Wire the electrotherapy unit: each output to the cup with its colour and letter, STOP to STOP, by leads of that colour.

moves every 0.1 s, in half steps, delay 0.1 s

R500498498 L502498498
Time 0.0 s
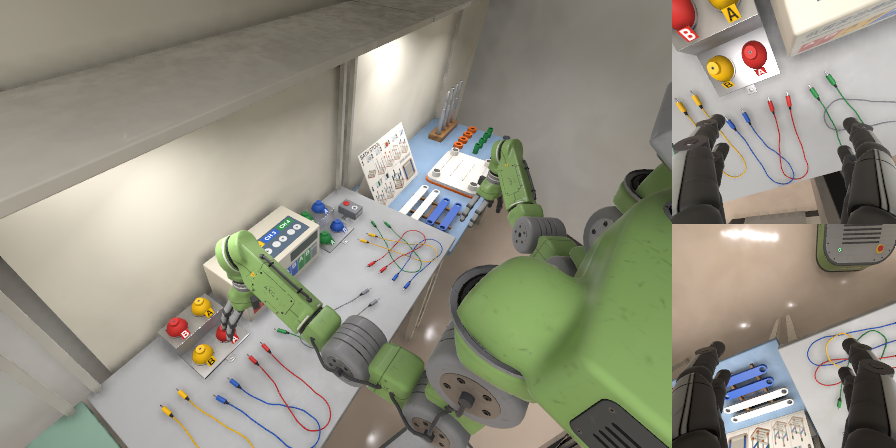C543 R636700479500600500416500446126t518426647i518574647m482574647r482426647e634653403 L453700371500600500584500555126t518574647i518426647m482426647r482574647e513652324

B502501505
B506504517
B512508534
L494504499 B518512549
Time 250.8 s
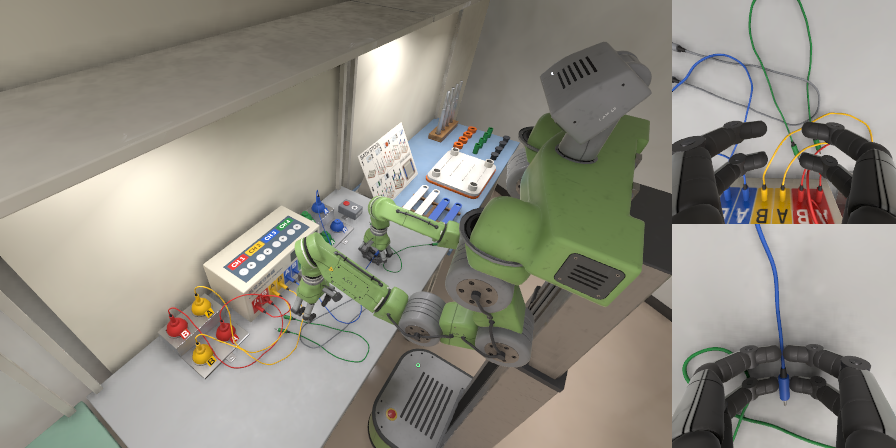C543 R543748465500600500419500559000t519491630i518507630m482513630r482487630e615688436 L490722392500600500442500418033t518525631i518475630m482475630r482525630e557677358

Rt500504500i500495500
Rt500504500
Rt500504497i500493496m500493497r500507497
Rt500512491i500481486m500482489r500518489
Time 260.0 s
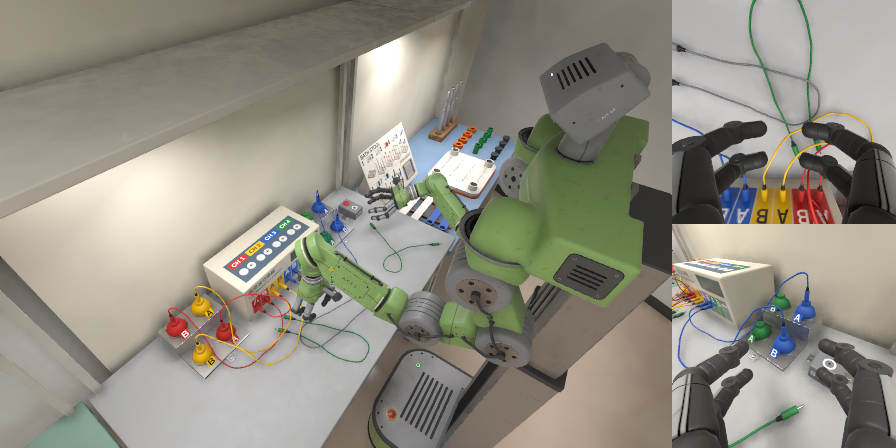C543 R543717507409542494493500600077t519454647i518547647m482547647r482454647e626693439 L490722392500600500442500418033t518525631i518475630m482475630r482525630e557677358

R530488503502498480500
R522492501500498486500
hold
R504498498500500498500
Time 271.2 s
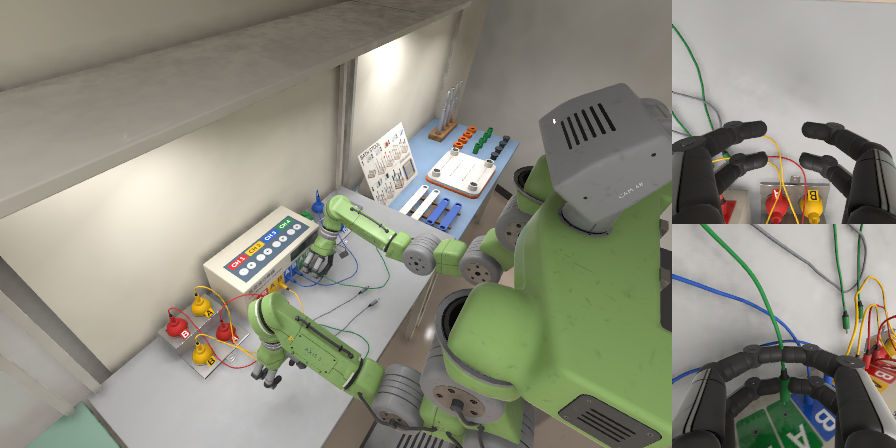C543 R488737435471587459449450430000t519494628i518503628m482510628r482490628e569684415 L471722347500600500443500418033t518525631i518475630m482475630r482525630e538676313

R493496509
R493498507
R489498507
R489500507
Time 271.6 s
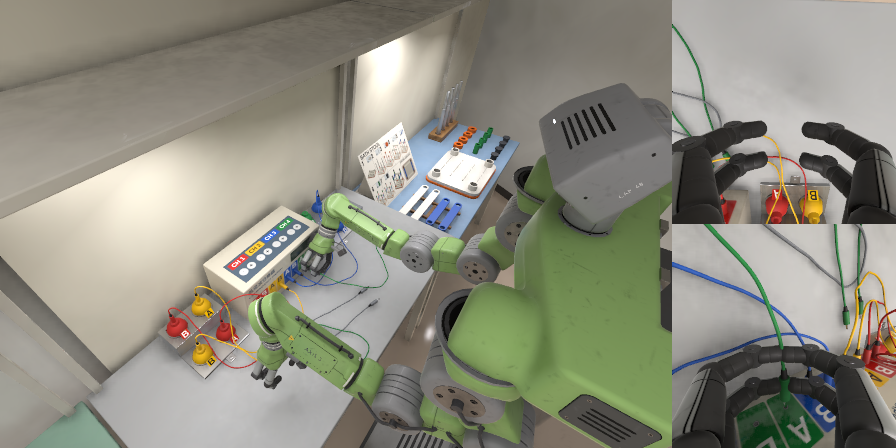C543 R486736437471587459449450430000t519494628i518503628m482510628r482490628e567683417 L470722347500600500443500418033t518525631i518475630m482475630r482525630e538676313

R485498510m500473480
R484496514
R485498512i500474479
R487496512
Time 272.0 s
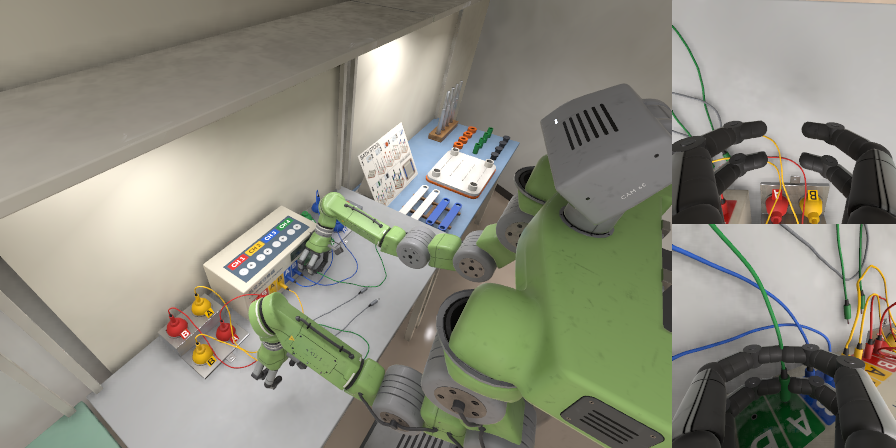C543 R484737439471587459449450430000t519494628i518503628m482511629r482490629e564681419 L471722347500600500443500418033t518525631i518475630m482475630r482525630e538676313

hold
hold
R493496505i500474478
hold
R495496505
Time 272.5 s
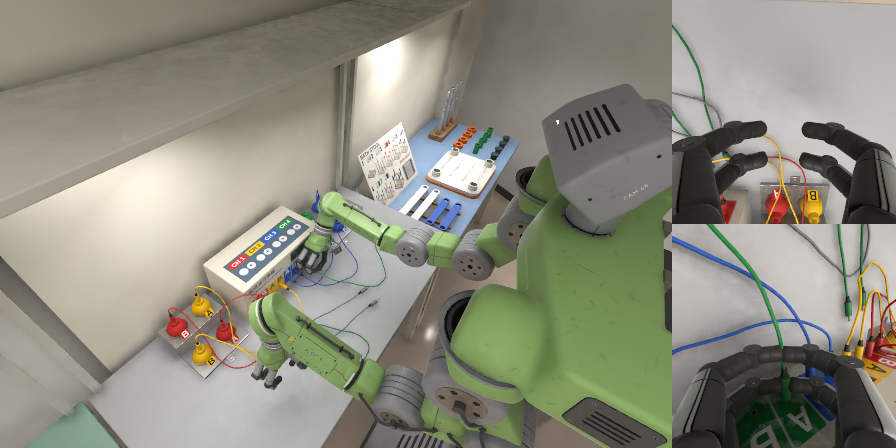C543 R483737439471587459449450430000t519494628i518503628m482511629r482490629e563680419 L471722347500600500442500418033t518525631i518475630m482475630r482525630e537676313

R500496502
R506496497
hold
hold
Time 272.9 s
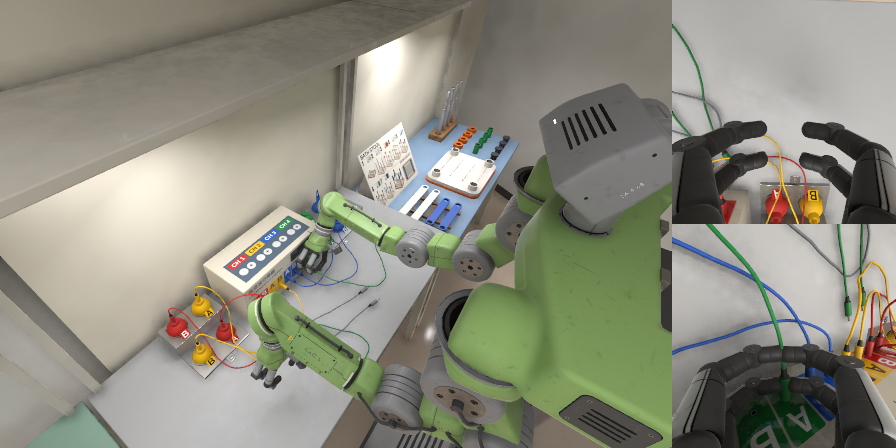C543 R483737439471587460449450430000t519494628i518503628m482511629r482490629e564681419 L470722348500600500443500418033t518525631i518475630m482475630r482525630e537676313

hold
hold
R502498500t499517488i500474479
R500498502t499510492i500484487m500481487r500519487
Rt499494500i500504498m500499497r500501497
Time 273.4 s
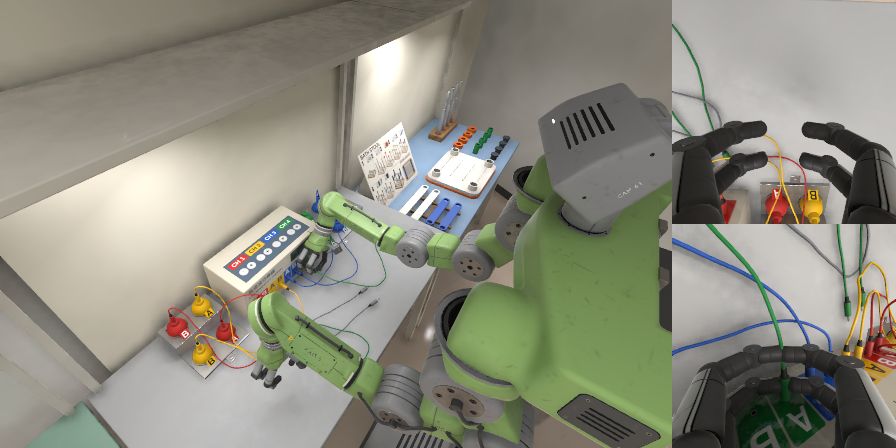C543 R484736439471587459449450430000t519494629i518503629m482511629r482490629e564681419 L470722347500600500443500418033t518525631i518475630m482475630r482525630e538676313

Rt500483503i500519502m500512502r500487502
R502498500t500481504i500523503m500515502r500485502
R504494500t500483504i500523502m500515502r500484502
R514482502t500494501i500510501m500508501r500493501
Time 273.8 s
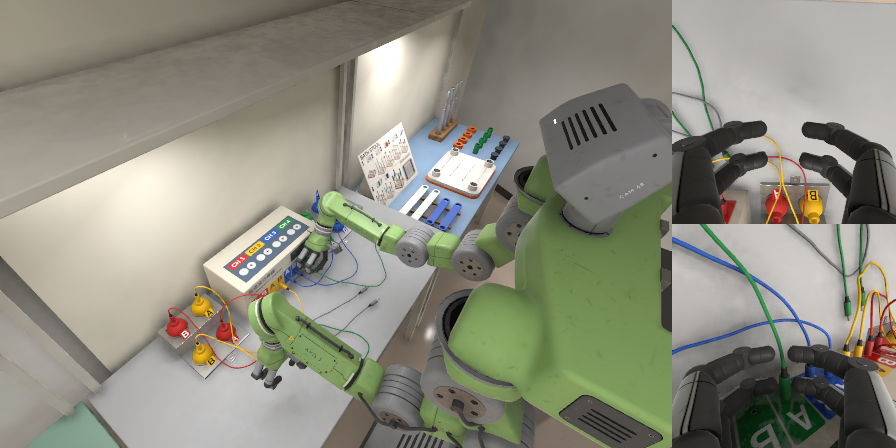C543 R484736439471587459449450430026t518477632i518520630m482521630r482479630e564681419 L470722347500600500443500418033t518525631i518475630m482475630r482525630e538676313

R527466509t500500499i500502500m500502500r500498500
R544456517502506498500m500499500r500501500
R559454523504510496500
R568464530503516492500t500501499
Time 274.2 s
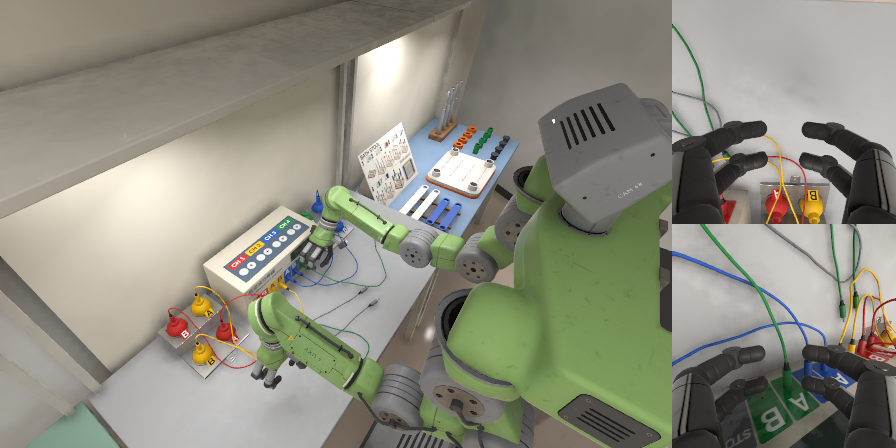C543 R489730442470587461447451431035t518475631i518526631m482526631r482475631e568681419 L470722347500600500443500418033t518525631i518475630m482475630r482525630e538676313

R572478534505520489500
R586492544508528483500
R601500557510536479500e547510492
R607506568511540477500e540510497
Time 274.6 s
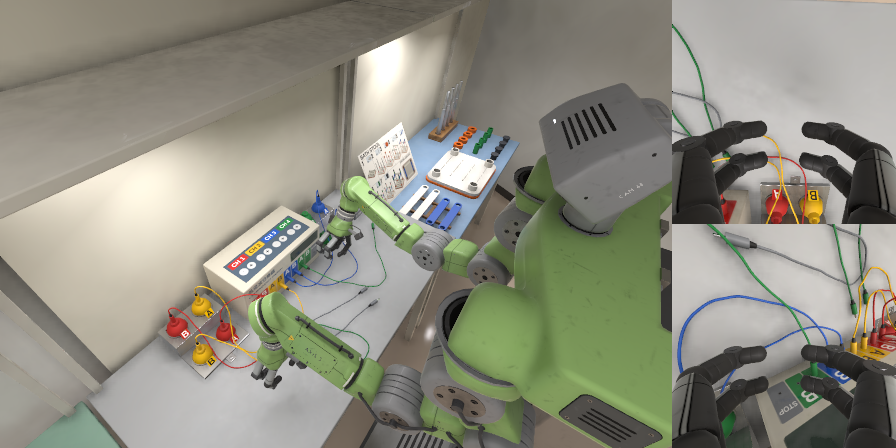C543 R507725452473592471430460440033t518476630i518525631m482525631r482475631e580683416 L471722347500600500443500418033t518525631i518475630m482475630r482525630e538676313

R606512578511544475500e533506504 Le496506502
R597514591513546472500e520498518
R586514601513546472500e507494529
R573512608513542476500
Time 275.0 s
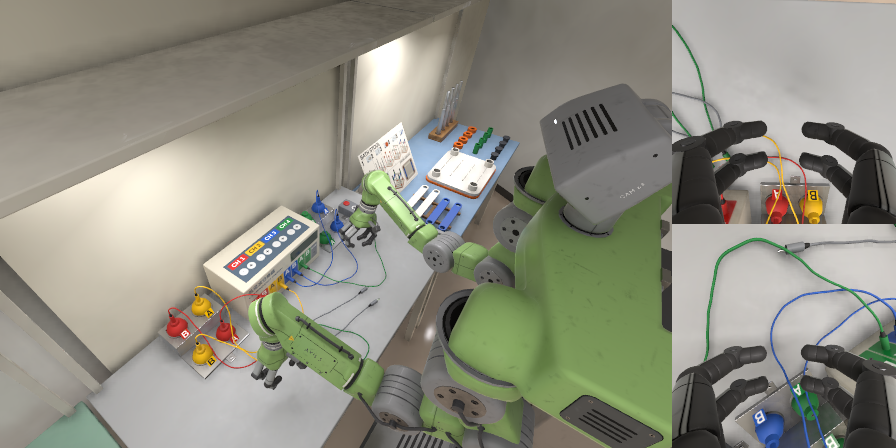C543 R529728470483598487409479464033t518476630i518525631m482525631r482475631e585683419 L471722347500600500442500418033t518525631i518475630m482475630r482525630e537677313

R563514609512540479500
R551514597510534481500
R542516582508526485500
R532522565509520489500
